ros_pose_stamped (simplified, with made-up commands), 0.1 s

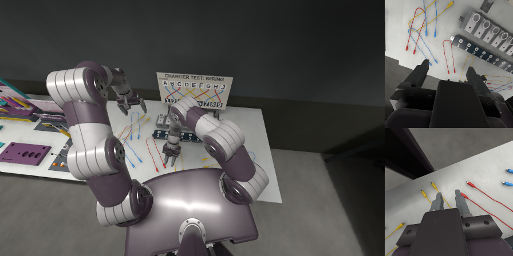R 269 91 119, -51 29 -81, 45 89 4, 32. L 519 232 334, 0 0 -100, 0 -100 0, 94. Base. Camera 12 -9 907, 52 -8 -85, -15 -99 0
right_pose: {position: {x: 0.2688, y: 0.0909, z: 0.1189}, orientation: {x: -0.215, y: -0.926, z: -0.090, w: 0.298}}
right_gripper: {position: 0.0318}
left_pose: {position: {x: 0.5194, y: 0.2321, z: 0.3344}, orientation: {x: 1.000, y: 0.000, z: -0.001, w: 0.000}}
left_gripper: {position: 0.0940}
base: {forward: 0.0000, left: 0.0000, turn_left: 0.000}

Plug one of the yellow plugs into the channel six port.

right_pose: {position: {x: 0.2309, y: 0.0816, z: 0.1027}, orientation: {x: -0.100, y: -0.933, z: -0.040, w: 0.343}}
left_pose: {position: {x: 0.5196, y: 0.2321, z: 0.3343}, orientation: {x: 1.000, y: 0.000, z: -0.001, w: 0.000}}
